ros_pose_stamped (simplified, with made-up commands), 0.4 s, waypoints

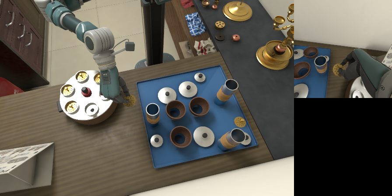R 525 -367 218, 18 30 -94, 85 -53 -1, 1, tips 16 35 124, 17 56 126, 6 45 63, -10 43 56, -22 42 51. Base. Camera 825 -373 811, -41 12 -90, 37 93 -5
pose: {position: {x: 0.5251, y: -0.3672, z: 0.2183}, orientation: {x: -0.860, y: -0.479, z: -0.152, w: 0.090}}
gripper: {position: 0.0005}
thumb: {thumb_x: 0.0155, thumb_y: 0.0350, thumb_z: 0.1236}
index: {index_x: 0.0170, index_y: 0.0563, index_z: 0.1257}
middle: {middle_x: 0.0061, middle_y: 0.0447, middle_z: 0.0632}
ring: {ring_x: -0.0103, ring_y: 0.0429, ring_z: 0.0562}
little: {little_x: -0.0217, little_y: 0.0416, little_z: 0.0512}
base: {forward: 0.0000, left: 0.0000, turn_left: 0.000}

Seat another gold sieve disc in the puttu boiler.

pose: {position: {x: 0.4667, y: -0.4988, z: 0.1943}, orientation: {x: -0.915, y: -0.365, z: -0.159, w: 0.067}}
gripper: {position: 0.0000}
thumb: {thumb_x: 0.0179, thumb_y: 0.0513, thumb_z: 0.1178}
index: {index_x: 0.0191, index_y: 0.0397, index_z: 0.1191}
ring: {ring_x: -0.0107, ring_y: 0.0425, ring_z: 0.0556}
little: {little_x: -0.0213, little_y: 0.0416, little_z: 0.0512}
